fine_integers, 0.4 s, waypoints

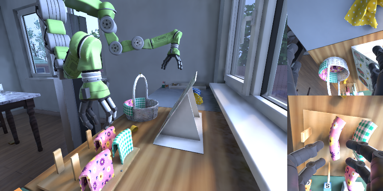R 514 -332 127, 6 2 -100, 95 32 6, 38, tips 18 -27 147, 18 27 146, -18 27 146, -18 -27 146. L 504 417 281, -5 -26 -97, 98 -18 0, 126, tips 18 74 147, 18 -74 147, -18 -74 147, -18 74 147. Base. Camera 871 -619 328, -51 83 -24, 86 51 -4
51371,-33196,12732,18150,25226,786,3787,1825,-2694,14658,1842,2693,14643,-1842,2743,14595,-1842,-2690,14626,50431,41673,28120,22702,18958,-3009,12610,1842,7401,14657,1842,-7408,14654,-1842,-7407,14654,-1842,7407,14654,0,0,0

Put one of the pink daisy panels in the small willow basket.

51516,-33530,12728,18309,25031,778,3786,1825,-2777,14684,1842,2684,14648,-1842,2752,14590,-1842,-2736,14609,50413,41694,28117,22700,18954,-3011,12610,1842,7401,14657,1842,-7409,14653,-1842,-7409,14653,-1842,7409,14653,15,-19,-3
